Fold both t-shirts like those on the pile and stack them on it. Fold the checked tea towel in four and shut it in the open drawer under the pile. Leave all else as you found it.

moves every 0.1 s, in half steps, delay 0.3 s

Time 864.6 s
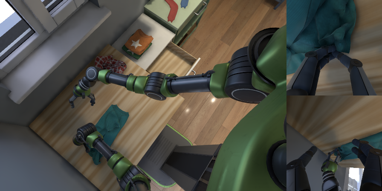C574 R417754307481588457590533528090t500446646i512553646m488553646e521681309 L421785259505600503410506457000t500502644i512497645m488499646e496699211

L495474496
L489460493499500503500
L484454489498498504500t500479486
L479458485497498507500
L475466483495500508500
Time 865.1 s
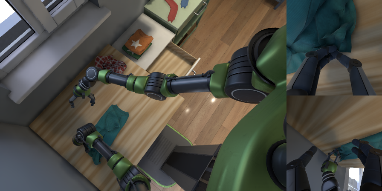C574 R417754307481588457590533528090t500446646i512553646m488553646e521681309 L421783258505600503410506457000t500500644i512497644m488499646e496699211

L479476485495500508500
Lt500497498i500503500m500503498
hold
L500498500i500503499m500504498
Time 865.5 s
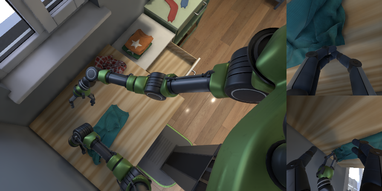C574 R417754307481588457590533528090t500446646i512553646m488553646e521681309 L417776256502600501410502456000t500500644i512497644m488499646e497699210

Lt500492495i500506497m500507496
Lt500494497i500503498m500505498
Lt500497498i500501499m500503498
Lt500501500i500499501m500499500
Lt500502500i500498501m500499500
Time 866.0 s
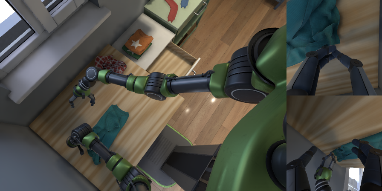C574 R417754307481588457590533528090t500446646i512553646m488553646e521681309 L415775255500600500410500456000t500502644i512496645m488498646e497699210

Lt500501500
Li500499500
L506496501500508500500t500504500i500496500m500496500
L508494502500516500500t500514501i500488501m500486501
L512492504500526500500t500521501i500480501m500480501
L515492505501532502500t500522501i500481501m500478501
L518492505501538502500t500514500m500485500
L519492504500540500500i500494500m500492500
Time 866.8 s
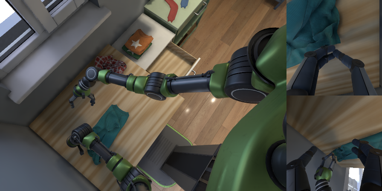C574 R417754307481588457590533528090t500446646i512553646m488553646e521681309 L416775255500600500409500459000t500507644i512492646m488494646e498699210

L518490505500540500500t500502500
L517492504500540500500
L515492505501536502500
L514494503502532499500t500499500m500501500
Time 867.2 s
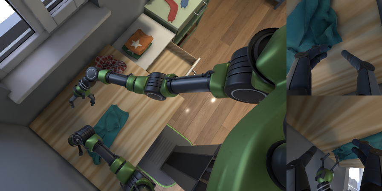C574 R417754307481588457590533528090t500446646i512553646m488553646e521681309 L418773256500600500402500480037t500528645i512474647m488474647e502700206

L511494503502522499500
L507496500500512500500
hold
hold
